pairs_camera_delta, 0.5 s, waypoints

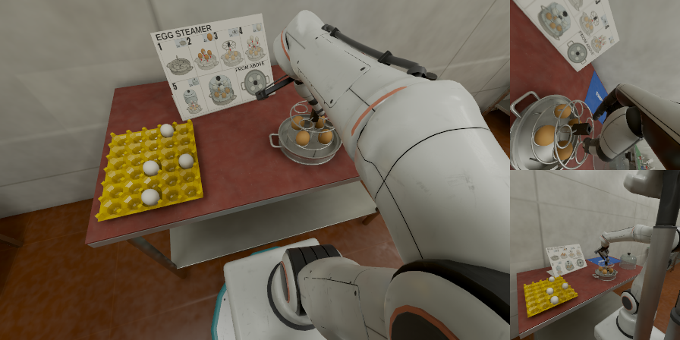R 186 -202 642, 51 44 73, -9 -83 56, 28, tips 21 32 177, 22 101 178, 9 62 102, -14 57 92, -30 55 82. Base. Camera 566, 0 -60 -80

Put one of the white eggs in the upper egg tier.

position x=-76 y=-12 z=-3 rotation rx=+0.9 ry=-10.7 rz=-17.1 grip=+5 thumb thumb_x=+0 thumb_y=-4 thumb_z=+0 index index_x=+0 index_y=+3 index_z=+0 middle middle_x=+0 middle_y=+0 middle_z=+3 ring ring_x=+0 ring_y=+0 ring_z=+1 little little_x=+1 little_y=+0 little_z=+2
